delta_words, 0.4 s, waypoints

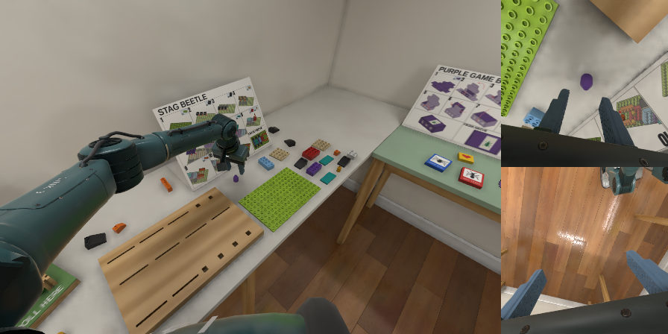R 439 302 44, 0 100 1, -96 -1 27, 110. L -54 522 583, 11 97 24, -92 0 40, 42. Base. Camera 583, 0 66 75, 100 0 0

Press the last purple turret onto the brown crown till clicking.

R right 0 L left 1 down 43 close 11 B500500500
